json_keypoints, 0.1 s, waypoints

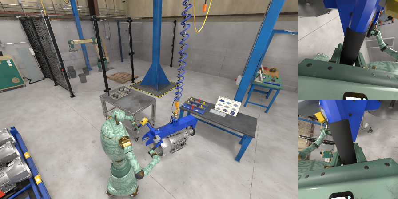R 385 -206 211, 21 94 -27, 47 -34 -82, 33. L 395 210 209, 17 -90 -40, -45 -43 78, 33. Base. Camera -193 -1169 1616, 43 75 -50, 87 -49 0
{"right": {"points": [359.6, -318.8, 243.5, 372.9, -197.1, 233.1, 397.9, -215.3, 189.4]}, "left": {"points": [374.0, 318.4, 256.5, 383.0, 198.8, 229.6, 406.7, 221.7, 188.0]}, "base": [0.0, 0.0, 0.000]}

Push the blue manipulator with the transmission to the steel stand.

{"right": {"points": [364.6, -320.0, 241.1, 384.2, -203.5, 217.7, 393.7, -210.2, 200.9]}, "left": {"points": [375.8, 318.8, 259.8, 393.0, 206.7, 219.3, 402.0, 215.7, 203.5]}, "base": [6.6, -10.7, 0.016]}
